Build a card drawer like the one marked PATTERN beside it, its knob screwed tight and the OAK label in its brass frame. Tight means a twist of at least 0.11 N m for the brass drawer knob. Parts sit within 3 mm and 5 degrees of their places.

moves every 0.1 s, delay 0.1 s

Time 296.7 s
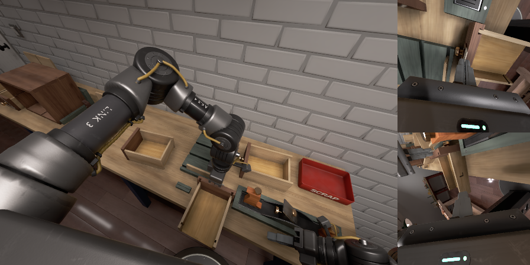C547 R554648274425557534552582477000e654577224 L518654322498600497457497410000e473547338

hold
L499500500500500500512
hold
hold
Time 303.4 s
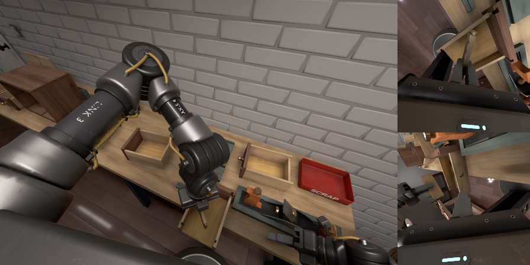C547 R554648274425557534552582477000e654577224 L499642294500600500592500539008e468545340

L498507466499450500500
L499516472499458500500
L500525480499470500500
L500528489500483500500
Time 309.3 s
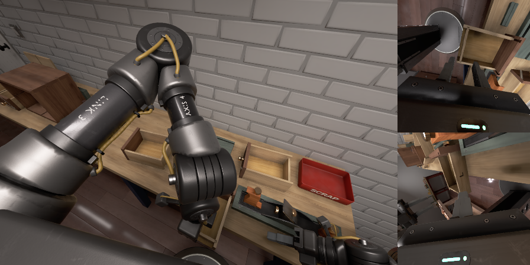C547 R554648274425557534552582477000e654577224 L498630281500600500543500590040e482534332

hold
R500500500499500500540
R500500500499500500540 L499500500
R500499500500500500540
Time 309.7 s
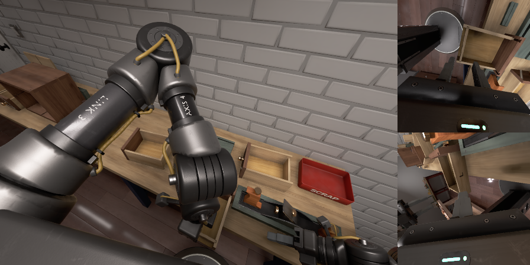C547 R554648274425557533552582476001e654577224 L498630280500600500543500590040e482534332

R499500500501500500536
hold
hold
hold
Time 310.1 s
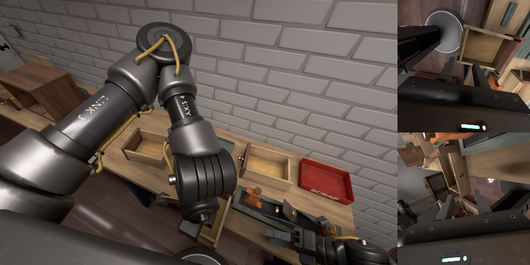C547 R553648274425557534552582477045e654577224 L498630280500600500543500590040e482534332

hold
hold
hold
hold
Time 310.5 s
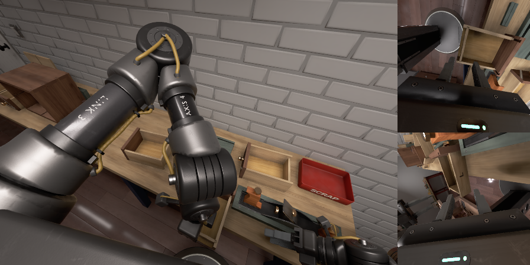C547 R553648274425557534552582477045e654577224 L498630280500600500543500590040e482534332

hold
hold
hold
hold
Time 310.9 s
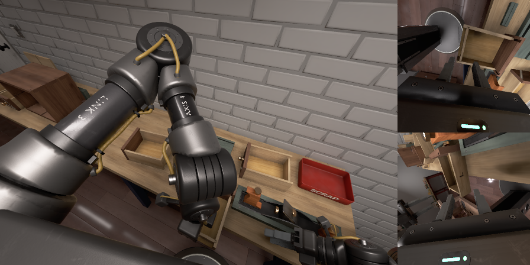C547 R553648274425557534552582477045e654577224 L498630280500600500543500590040e482534332

done
